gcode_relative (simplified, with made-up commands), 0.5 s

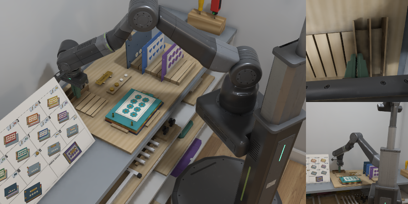R 451 541 844, 0 0 -100, 87 49 0, 2. Base. Camera -764 841 1961, 63 -35 -69, -49 -87 -1

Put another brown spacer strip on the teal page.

G91 G1 X-7.2 Y-8.3 Z30.7 A0.3 B1.1 C-4.8 S0.1
